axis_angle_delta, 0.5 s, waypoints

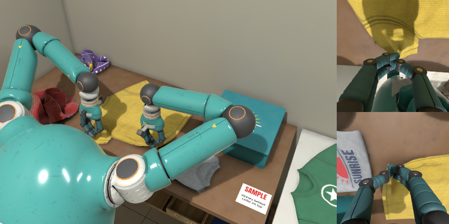R 366 -129 38, 0 0 -100, 0 100 0, 0, tips 0 -5 145, 12 -3 144, -12 6 147. L 295 102 39, -10 4 -99, 0 -100 -4, 0, tips 0 -2 139, 12 6 141, -12 6 141. Base. Camera -275 -545 897, 64 35 -68, 48 -88 0

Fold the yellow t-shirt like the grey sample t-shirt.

right thumb: 0.0 2.8 -1.9; index: 0.0 -1.8 -1.2; middle: 0.0 -2.5 -1.4
left position: 0.8 -0.1 -0.2; rotation: -0.26 -0.90 -0.35 1.5; gripper: 5.3; thumb: 0.0 3.8 0.5; index: 0.0 -4.0 0.6; middle: 0.0 -4.0 0.6
base: 0.0 0.0 0.0
